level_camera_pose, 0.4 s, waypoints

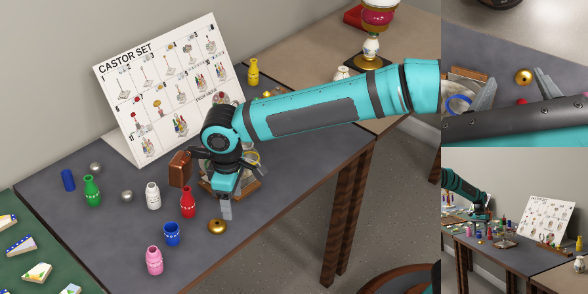R 9 929 856, 8 100 -2, -29 0 -96, 68. Camera 1009, -1 66 75, 100 2 0
R502732464508600498471500404068

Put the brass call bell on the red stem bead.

R493742463500600500492500400068
